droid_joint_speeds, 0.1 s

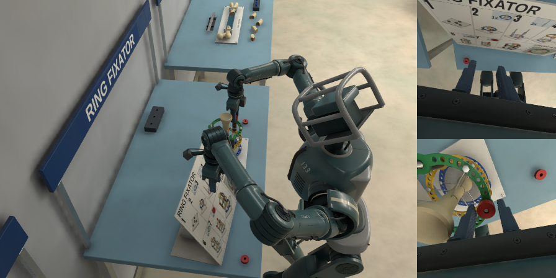R joints 125 68 -112 109 -75 96 49, 407 -336 174, 1 0 -100, -17 -98 0, 37. L joints 138 36 -111 97 -52 96 46, 411 159 302, 0 0 -100, -16 -99 -1, 36. Torso joints 351. Base. Camera 270 914 1245, 15 -71 -69, -98 -18 -3

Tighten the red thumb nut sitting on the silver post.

[-0.03, 0.01, 0.06, 0.02, -0.03, 0.01, -2.20, 0.66, 0.00, 0.01, 0.00, 0.00, 0.00, 0.00, 0.00, 0.67, -0.001, 0.000, 0.000, 0.00]
